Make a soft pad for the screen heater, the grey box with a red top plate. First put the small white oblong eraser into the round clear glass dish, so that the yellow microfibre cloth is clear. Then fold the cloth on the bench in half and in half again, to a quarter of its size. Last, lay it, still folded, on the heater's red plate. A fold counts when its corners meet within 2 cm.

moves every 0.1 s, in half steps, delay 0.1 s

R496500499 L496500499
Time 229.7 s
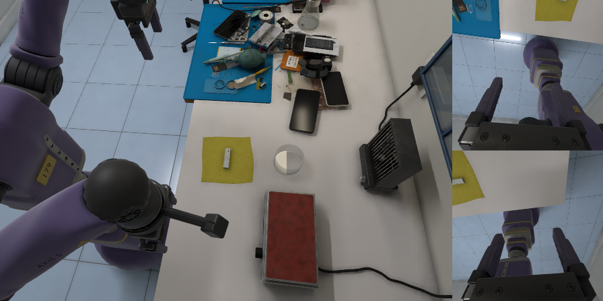C563 R467613270500600500489500401068e416576247 L456593356500600500489500401068e411566383

L497500497
L501500490496500499500
L504500478489500497500
L509502463481498494500
L515502448473496492500e511502491
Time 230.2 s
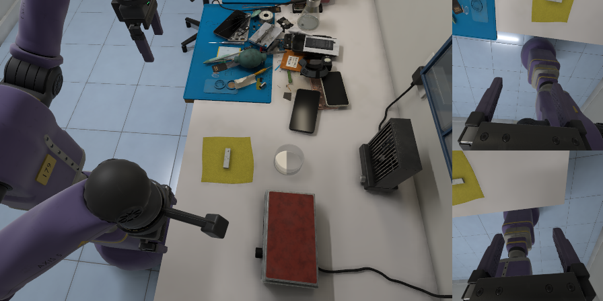C563 R467613270500600500489500401068e416576247 L457594354501600496489496401068e412567383

L520500433465496492500e512500489
L520494420457492491500e514502489
L521486408450488493500e516506490
L524476399441486495500e520508489
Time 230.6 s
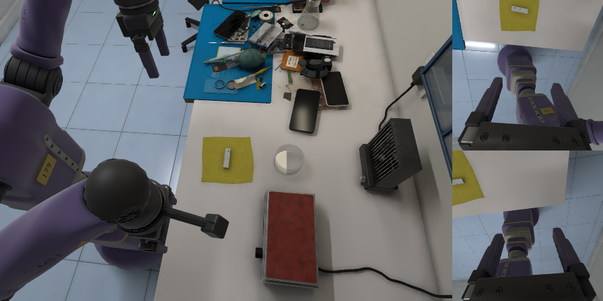C563 R467613270500600500489500401068e416576247 L462594340507595471492472404068e413567382

L528464393434480497500e520508489
L530450394428474504500e520510489
L534436400422468510500e522512488
L543424413416462515500e522512488
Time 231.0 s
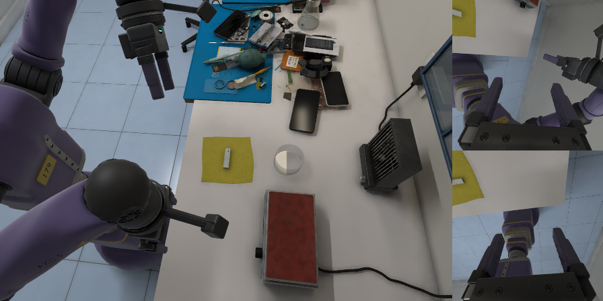C563 R467613270500600500489500401068e416576247 L469586316515572432505431428068e416568380

L553416428412456522500e524514488
L563416450412452530500e527518487
L576424477412446536500e527518487
L586438505412442545500e525518487
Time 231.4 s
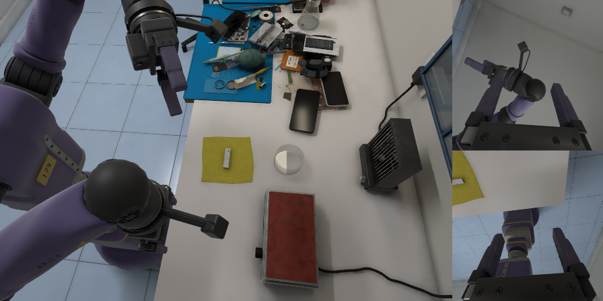C563 R467613270500600500489500401068e416576247 L481569300534523409534407489068e420570377

L589458529411438553500
L586476549404436569500
L571484557384444588500
R496498501 L543490552366458598500e519514485
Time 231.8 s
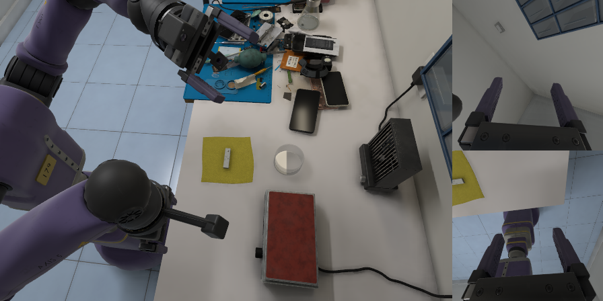C563 R467613270500600500489500401068e416576247 L501559305572489431555447565068e424573375

L519496541363470597500e511506484
L506506535364472593500e510504482
L502524542369462590500e510504482
L499542558391450584500e511504483
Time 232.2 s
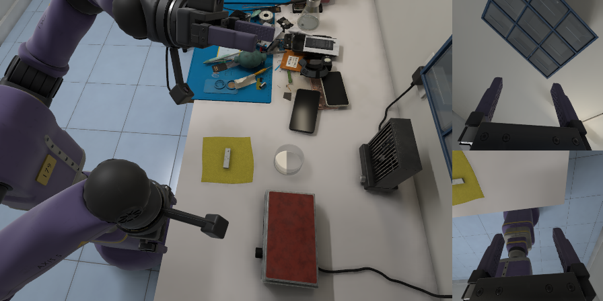C563 R467613270500600500489500401068e416576247 L507559315593499463530564571068e426574373

L495560572422444579500e511506483
L488580574450448577500e516512482
L478596566470462581500e522520484
L466608550477482585500e524528488
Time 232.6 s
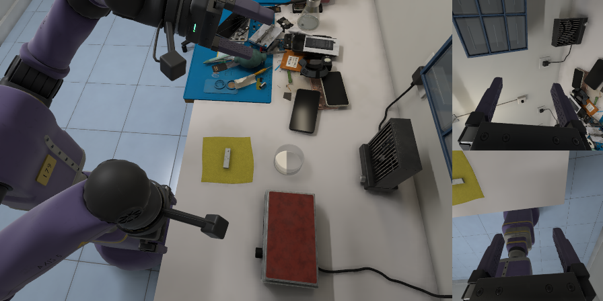C563 R467613270500600500489500401068e416576247 L507572329591541490461591515068e428575371

L454606534479500585500e524534488
L446590519479514577500
L443572510478520566500
L444552504478520554500
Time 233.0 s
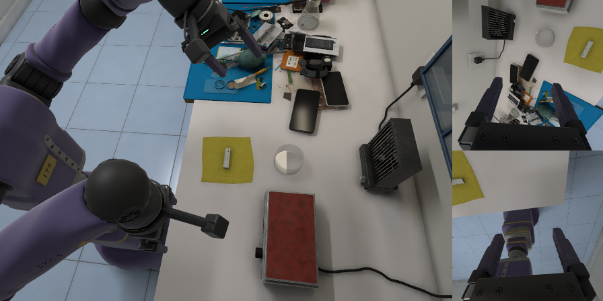C563 R467613270500600500489500401068e416576247 L499594337551584481415552501068e432582371

L452534500479520542500
L462522501485518531500
L473514500490512518500
L484506499495504509500
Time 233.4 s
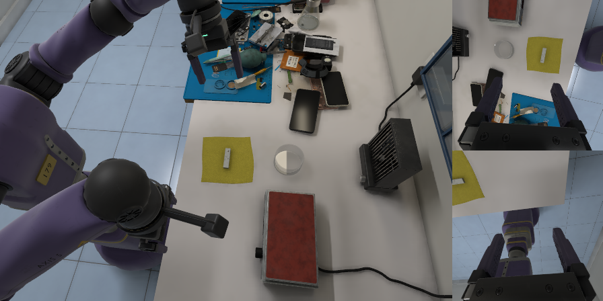C563 R467613270500600500489500401068e416576247 L490602338518591463403523509068e434586371

hold
L494500498
hold
hold
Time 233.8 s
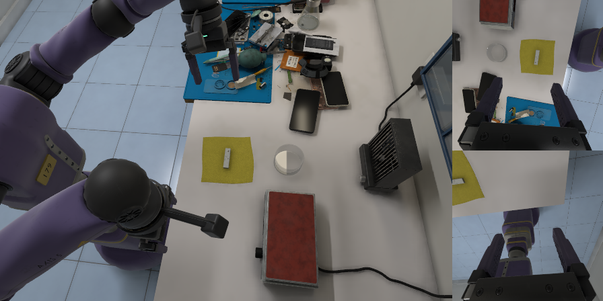C563 R467613270500600500489500401068e416576247 L488603338513591461402519511068e434587371

hold
hold
L490500499
hold
L492500500
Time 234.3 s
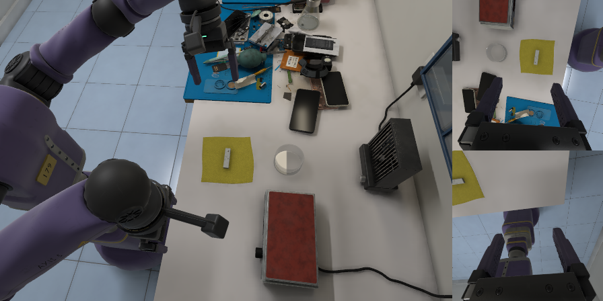C563 R467613270500600500489500401068e416576247 L488603338513591461402519511068e434587372

hold
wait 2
R496504499 L496504499
R496512499e515528498 L496512499e512524489
R498522499e520550496 L496522499e514540488
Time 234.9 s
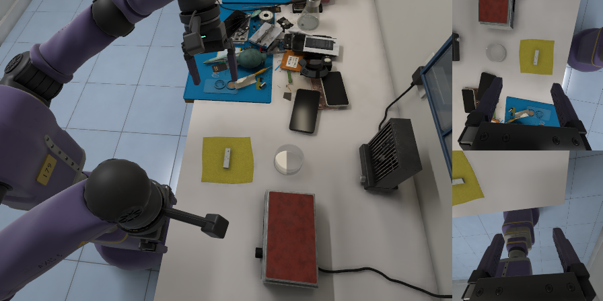C563 R467613270500600500489500401068e416576247 L488603338513591461402519511068e434587372

R498532499e520558496 L496532499e514548489
R498538501e520564496 L496540499e515554492
R496546501e521568494 L494548498e516560496
R496556499e519572491 L494554498e515566498
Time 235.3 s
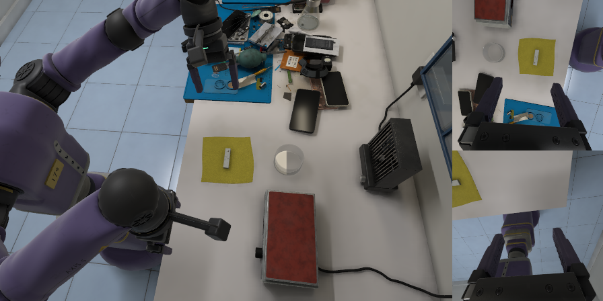C563 R467620270500600500489500401068e419588244 L488610338513591461402519511068e437598372

R496556499e519570493 L496554501e515564498
R496546499e518564497 L496548501499502502500e514556496
R496544501e517560499 L496546499e514554494
R496544501501500502500e516558501 L496544499500500500500e514554494
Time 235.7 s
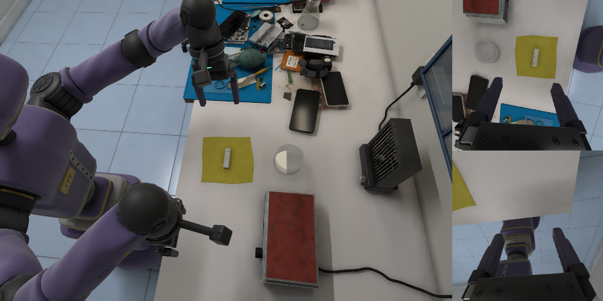C563 R467632270500600500489500401068e422603241 L488622338513591461402518511068e439612374

R498542499e516558501 L496542499e514554496
R498542499e515558498 L496542499e513552498
R496538501e515552500 L496538499e512548495
R496538501e515552500 L496538501e512548495
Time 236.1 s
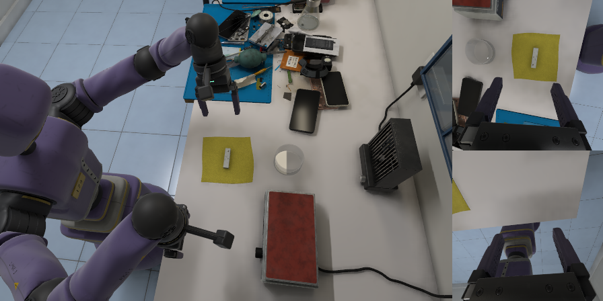C563 R467642270499600500489500401068e424615240 L488632338513591461402518511068e442624374

R498540499e515554500 L494540498e511548497
R496540499e515552500 L496540499e511548497
R496540499e513552498 L496542499e513548500
R498540501e511548497 L496542501e510548503
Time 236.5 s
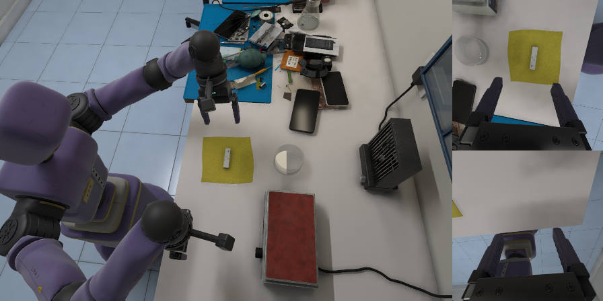C563 R467651270499600500489500401068e426627238 L488641338513591461402518511068e444635375

R496538501e511540499 L496536501e508540500
R496530501e509534498 L496530499e509534498
R496526499e508532500 L496526499e509530498
R496534499e509538498 L496532501e508538500
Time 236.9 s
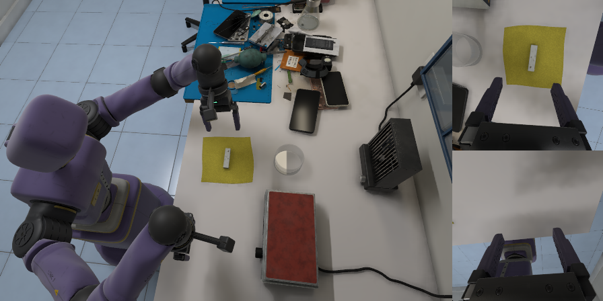C563 R467660270499600500489500401068e428635237 L488650338513591461402518511068e445644376

R496534499e509540498 L496534501e508540502
R496526501499500498500e510536501 L494526498e509534498
R496516501e510526503 L494514498501500498500e507524496
hold
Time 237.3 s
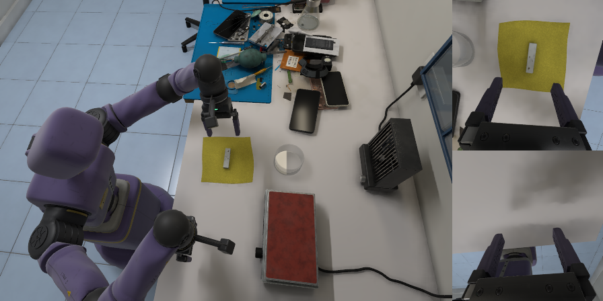C563 R467667270500600500489500401068e429643236 L487657338513591461402518511068e447652377

R496500501
hold
hold
hold
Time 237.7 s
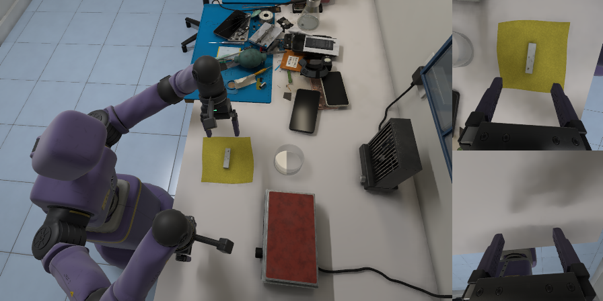C563 R466667270500600500489500401068e429644236 L487657338513591461402519511068e447653377

L496510493493500504468
L497522482484502510500
L500534471476504516500e501522504
L501544461470504522500e501524504
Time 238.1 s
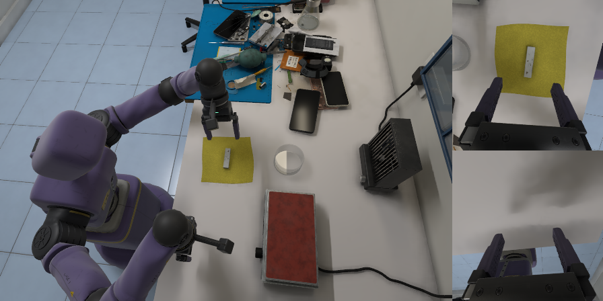C563 R466667270500600500489500401068e429644236 L487660336510589456402516511068e447655377

L501544463468502524500e505534497
L498538466471502521500e504538495
L497536474482502511500
L498534485493500504500
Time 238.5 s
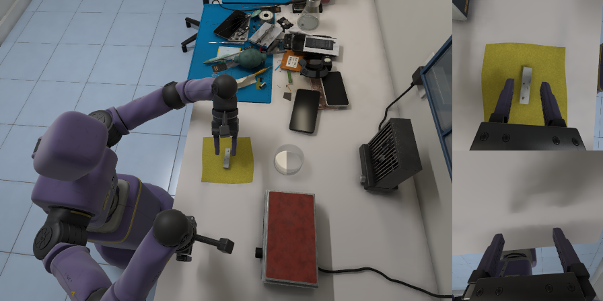C563 R467667270500600500489500401068e429645236 L488670327493577436401501511036e447664378

L497528491
L496522493500500500475
L497512497
hold
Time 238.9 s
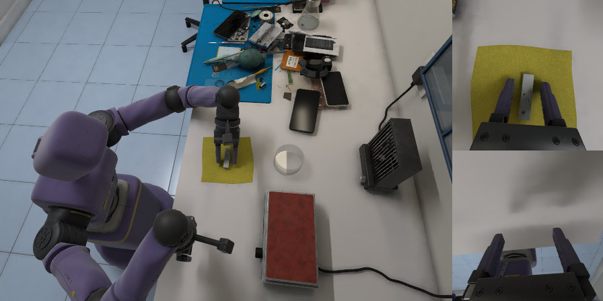C563 R467667270500600500489500401068e429645236 L488676325493575435401500511033e447667379

hold
L496500499500500500494
hold
hold
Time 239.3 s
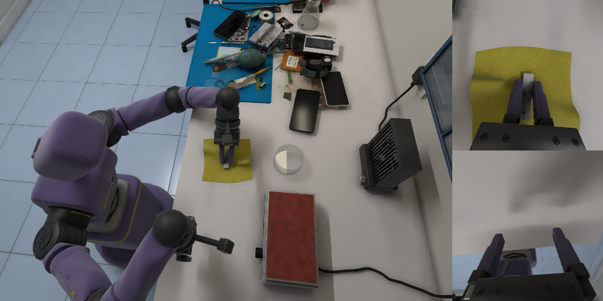C563 R467667270500600500489500401068e429645236 L488676325493575435401500511014e447667379

L500484500500494500505
L507464498500490500500
L520440497501484498500
L532428497501474498500
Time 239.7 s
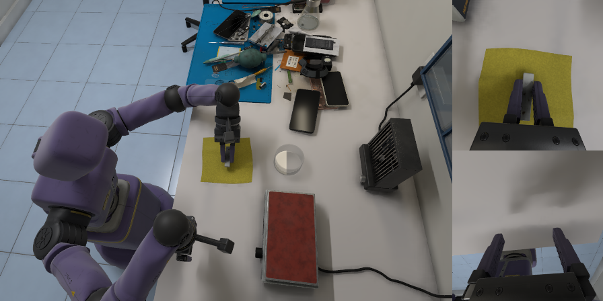C563 R467667270500600500489500401068e429645236 L490671325496575434400500506014e448665378

L539446495499458498500
L543472496497446497500
L549484498497440497500
L555490498497438497500
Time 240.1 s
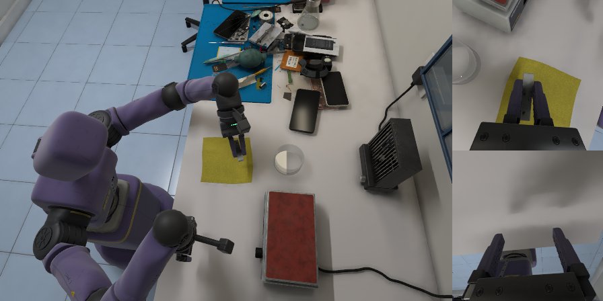C563 R467667270500600500489500401068e429645236 L499661325519575436404501472014e449657375

L559494499497438497500
L560494501497438497500
L560494501497438495500
L558496501497438495500
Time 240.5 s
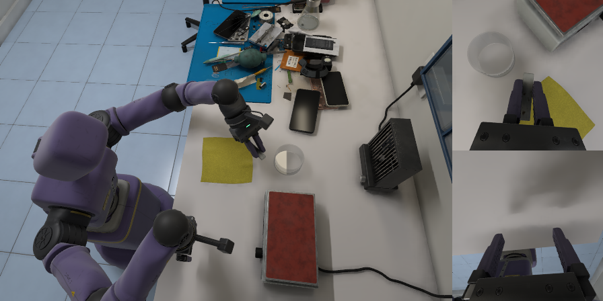C563 R467667270500600500489500401068e429645236 L513660324547573450427501432014e449656372

L554496501497438495500e511478457
L553498503497438497500
L554500501497448497500
L552504501499460496500
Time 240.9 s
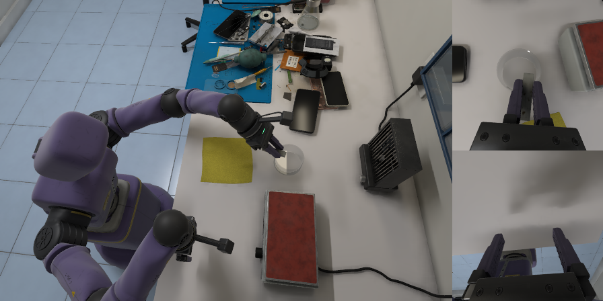C563 R467667270500600500489500401068e429645236 L526659325565572475465499407014e451651364

L542508500501474496500
L529512500501484496500
L510510501
L495504503
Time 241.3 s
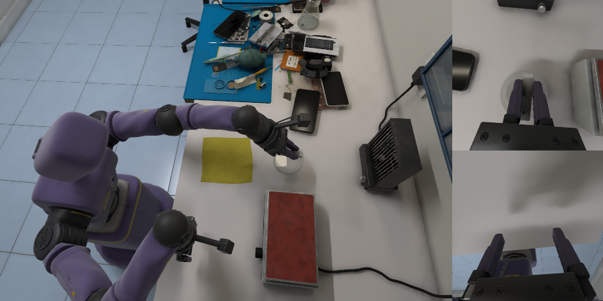C563 R467667270500600500489500401068e429645236 L536661324570570487481500402014e451647346

hold
R498498501
hold
L491512503499500502500
L493524504
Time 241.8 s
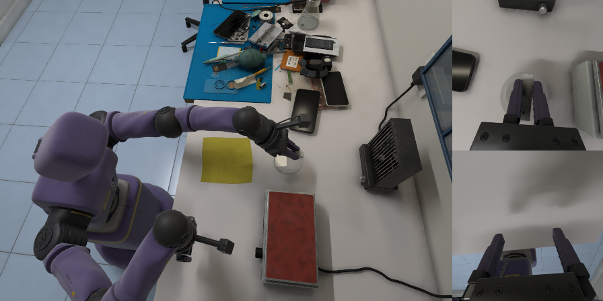C563 R467667270500600500489500401068e429645236 L536661324570570487482500402014e451646344

L493532504499500502500
L492538506499500504500
L490536505501500504500
L489532503501500504500
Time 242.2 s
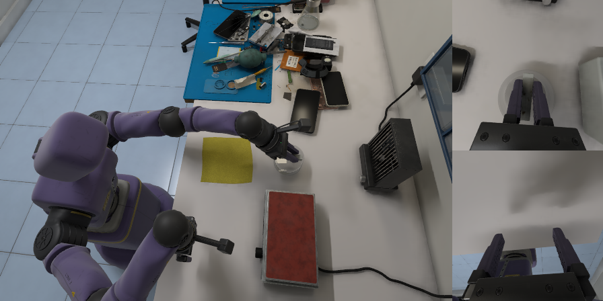C563 R467667270500600500489500401068e429645236 L537668325568572487482500402014e452650347

L489530501501500504500
L491524502499500502510
L491514502499500502507
hold
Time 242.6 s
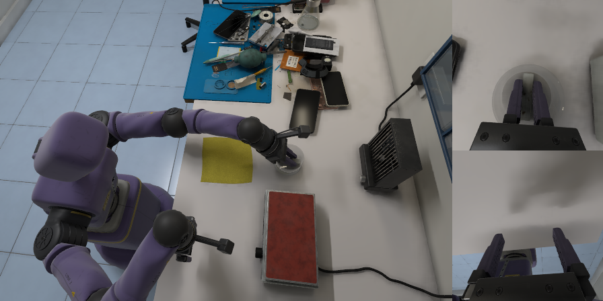C563 R467667270500600500489500401068e429645236 L537675325567574487482500402018e453654349

hold
hold
L489500503
hold
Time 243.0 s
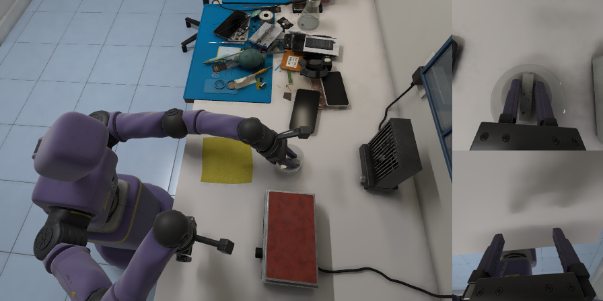C563 R467667270500600500489500401068e429645236 L537675325566574487482499402021e453654348

hold
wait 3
L491500503
hold
hold
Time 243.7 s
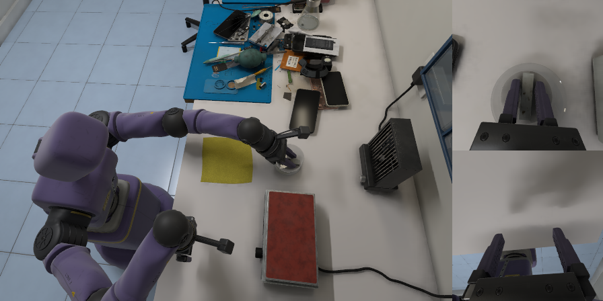C563 R467667270500600500489500401068e429645236 L536675325566574487482499402021e453654349

L489498503
hold
L491492503501500498500
L491476502
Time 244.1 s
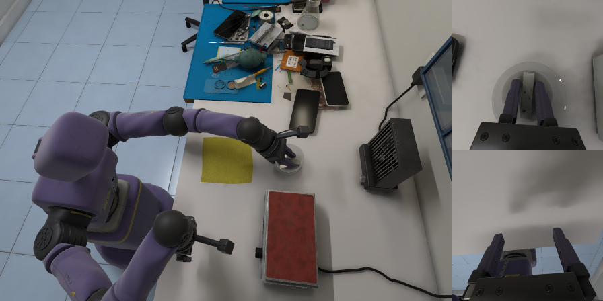C563 R467667270500600500489500401068e429645236 L536675325566574487482499402021e453655350

L489454501499500496500
L487436502500500494500
L472440502501498498507
L446470505501496511500
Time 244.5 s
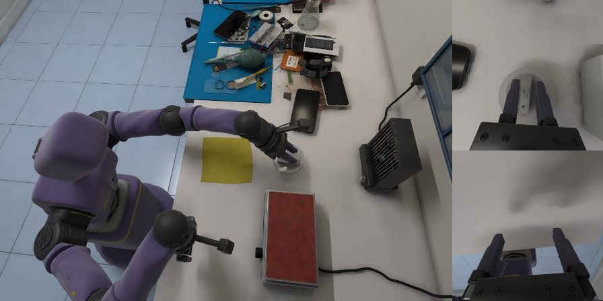C563 R467667270500600500489500401068e429645236 L536665325568572487482500402021e452649347

L428492510501494519500
L407504510502490530500e498502548
L381510513503488539500e495500544
L367516512505488545500e496502541
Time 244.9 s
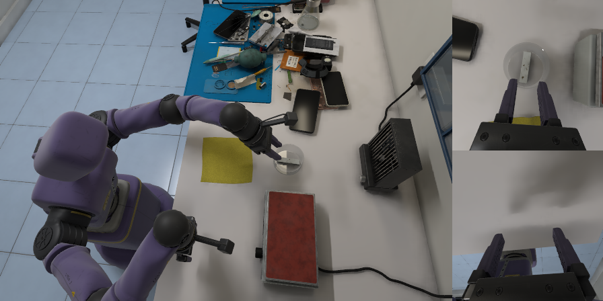C563 R467667270500600500489500401068e429644236 L522661326558581491487499401028e451648358

Re505502506 L367518512505488547500e490492533
L380520510503488545500e486482531
L399524509504492541500e489488524
L417530506504496537500e493494517
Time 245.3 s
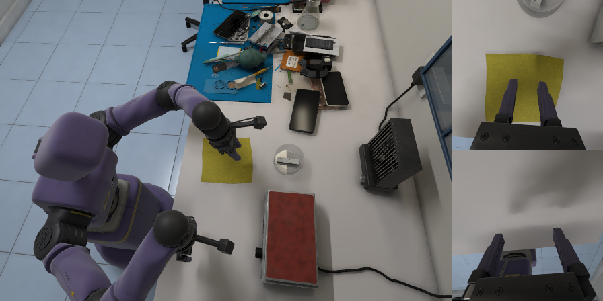C563 R467667270500600500489500401068e429644236 L494665329531595498496499400028e449647368

L426540503502498536500e492500519
L439538503499500531500e496500513
L453530503499500523500e497500510
L470520502500500515500e499500504
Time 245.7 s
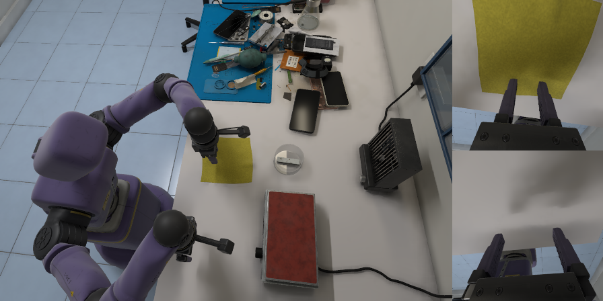C563 R467667270500600500489500401068e429644236 L479672329507600500498500400028e446645373

L485508500500500508500
hold
hold
L498500501
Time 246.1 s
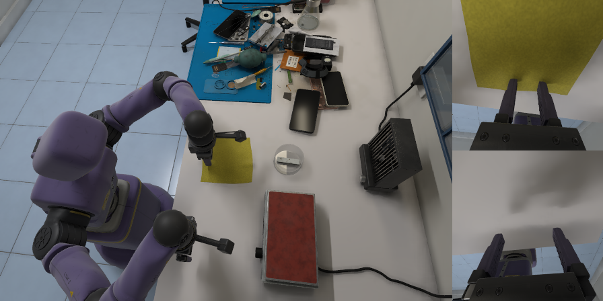C563 R467667270500600500489500401068e429644236 L475675329500600500498500400028e446645374

hold
L500500500
L502500501
hold
hold
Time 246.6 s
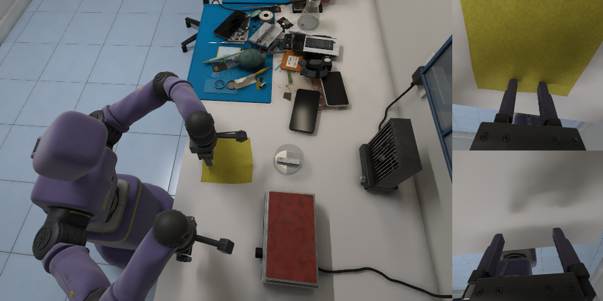C563 R467667270500600500489500401068e429644236 L476675330500600500498500400028e446645374

hold
L498502499
L498506501
L497510503e500500500
L497510503e498496501
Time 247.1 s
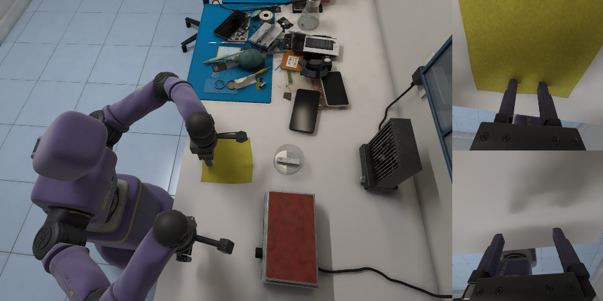C563 R467667270500600500489500401068e429644236 L476676330500600500498500400028e446646374

L498508501e501498498
L498510499
L498498501
hold
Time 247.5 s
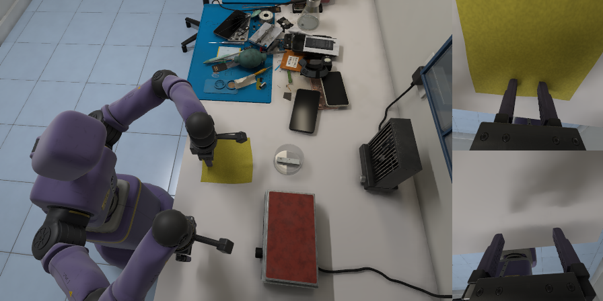C563 R466667270500600500489500401068e429644236 L476677330500600500498500400028e445644375

hold
hold
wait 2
L496500501
L494502500
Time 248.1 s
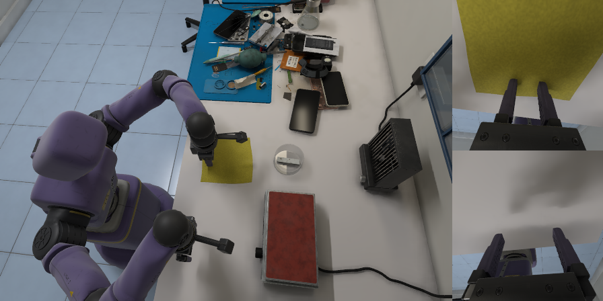C563 R467667270500600500489500401068e429644236 L476677330500600500498500400028e445644375

L485502500
L477502501
L473502500
L475502501
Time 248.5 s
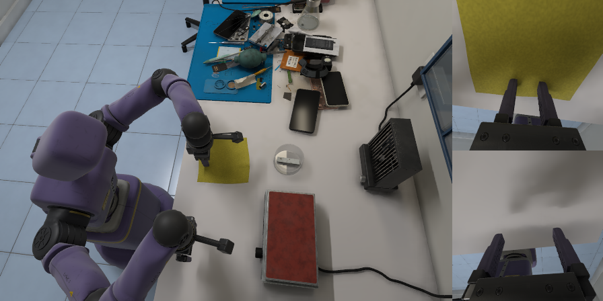C563 R467667270500600500489500401068e429644236 L472677330501600500498500400028e445644377

L481498501
L487494500
L495486496
L503478489e505484476
